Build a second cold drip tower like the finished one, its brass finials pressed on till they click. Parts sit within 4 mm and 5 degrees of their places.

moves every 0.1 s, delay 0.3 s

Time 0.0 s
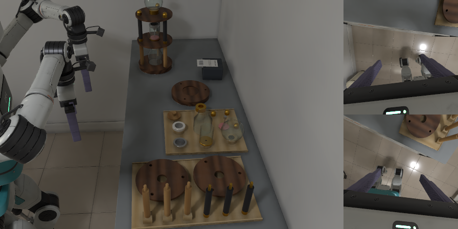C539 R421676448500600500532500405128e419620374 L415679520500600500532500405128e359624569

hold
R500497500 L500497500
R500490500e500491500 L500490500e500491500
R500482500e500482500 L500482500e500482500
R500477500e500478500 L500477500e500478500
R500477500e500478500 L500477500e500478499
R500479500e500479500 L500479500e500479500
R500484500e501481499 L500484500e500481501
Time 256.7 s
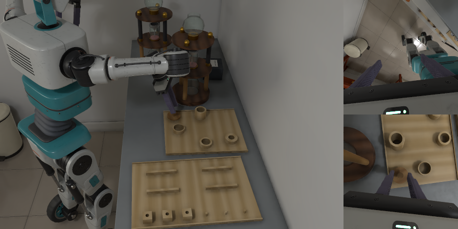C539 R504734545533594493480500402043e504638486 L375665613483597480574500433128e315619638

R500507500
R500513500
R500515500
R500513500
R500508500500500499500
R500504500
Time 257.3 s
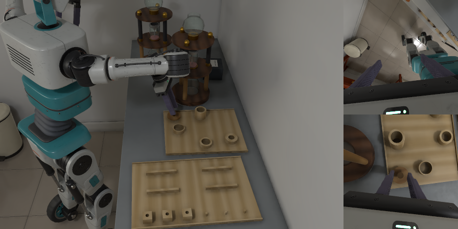C539 R504737545533594493480500402043e504640487 L375665613483597480574500433128e315619638

R500501500
hold
R500499500500500500470
hold
hold
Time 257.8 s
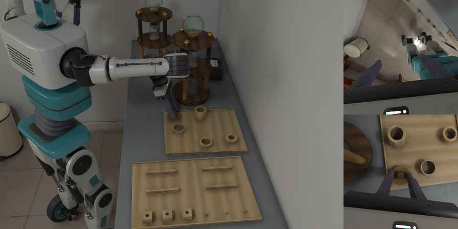C539 R504741545534594493480500402043e504642488 L375665613483597480574500433128e315619638

hold
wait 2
R500499500500500500493
R500492500
R500482500
R500469500
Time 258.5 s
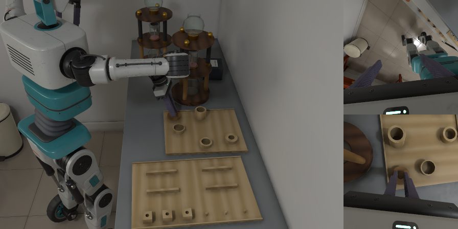C539 R504740545534594493480500402020e504642488 L375665613483597480574500433128e315619638

R500457500
R500450500
R500447500
R500446500
R500447500
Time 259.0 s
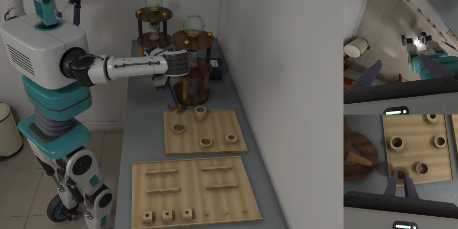C539 R504724545534594493480500402020e504636484 L375665613483597480574500433128e315619638

R500447500e494479494
R501446500e493478495
R501446500e493480497
R500447501e494482500
R501447504e493480504
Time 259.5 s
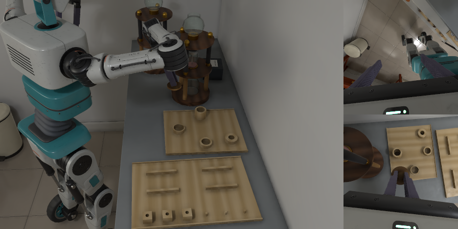C539 R504695545534594493480500402020e501626478 L375665613483597480574500433128e315619638

R504447507e492477508
R506449512500499500500e487470511
R508451517500496500500e483465513
R510454522500490499500e485471515
R512457527500485499500e489481517
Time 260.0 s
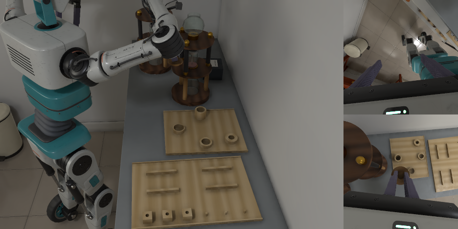C539 R505665547534594493480500402020e497615479 L375665613483597481574500433128e315619638

R515462531500482500500e492488521
R516466534500481500500
R517469537501481499500
R518471538501481499500
R519472539501481499500
